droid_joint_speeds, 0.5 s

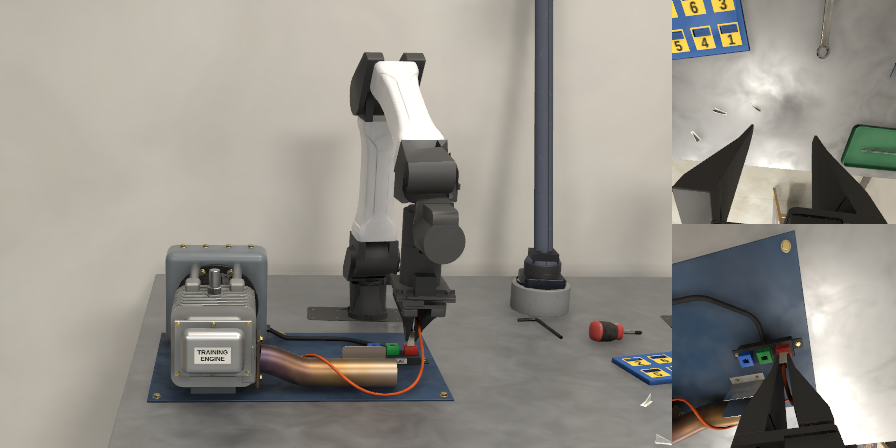R joints 12 3 118 59 90 8, 285 -249 48, -1 -1 -100, -7 100 -1, 9. L joints 1 28 72 83 90 1, 399 293 110, -6 0 -100, 0 100 0, 75. Camera 1727 -402 547, -97 3 -23, 2 100 3

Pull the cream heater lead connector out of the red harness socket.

[0.00, -0.05, -0.23, 0.23, 0.00, 0.00, 0.94, 0.00, 0.00, 0.00, 0.00, 0.00, 0.00, 0.00]
